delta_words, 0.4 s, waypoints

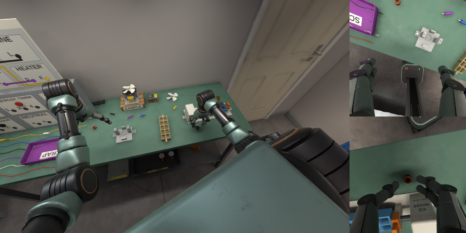R 155 715 494, 0 100 0, -99 0 -12, 35, tips 0 -27 145, 12 26 146, -12 26 146. L -388 543 351, 0 100 0, 86 0 51, 126, tips 0 75 145, 12 -74 147, -12 -74 147. Base. Camera 1622, 0 79 61, 100 0 0

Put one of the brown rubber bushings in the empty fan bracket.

R left 1 down 41 away 2 tipaway 0 open 1t500500500i500500500m500500500 L right 0 tipaway 0
